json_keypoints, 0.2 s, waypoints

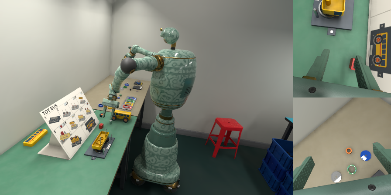R 749 -169 327, 64 3 -77, 4 -100 0, 110. L 131 573 106, -22 44 -87, 90 44 0, 47. Base. Camera -733 1274 720, 57 -74 -37, -76 -64 12
{"right": {"points": [672.2, -172.9, 418.9, 746.5, -104.3, 327.3, 752.2, -234.2, 327.0]}, "left": {"points": [156.4, 520.0, 210.4, 160.5, 587.7, 105.9, 100.5, 558.1, 105.7]}, "base": [0.0, 0.0, 0.000]}

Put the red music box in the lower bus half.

{"right": {"points": [672.4, -172.9, 418.9, 746.6, -104.3, 327.3, 752.4, -234.2, 326.9]}, "left": {"points": [197.4, 502.3, 206.7, 202.5, 571.4, 103.2, 141.6, 543.5, 103.2]}, "base": [0.1, -0.1, 0.000]}
